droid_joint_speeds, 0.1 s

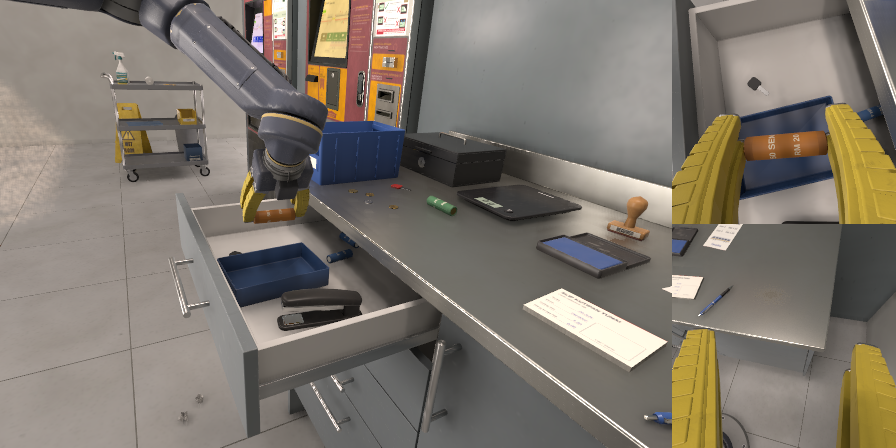R joints -53 59 77 126 -123 80 -4, 372 -638 379, 75 -1 -66, -16 -97 -16, 110. L joints 92 20 -122 98 -150 111 114, 622 220 148, 26 56 -79, 91 -41 1, 75. Camera 193 -355 425, 67 63 -39, 70 -71 5

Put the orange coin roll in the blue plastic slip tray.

[0.00, 0.00, 0.00, 0.00, 0.00, 0.00, 0.00, 0.00, -0.35, -0.06, 0.02, -0.40, 0.00, -0.05, 0.16, 0.41]
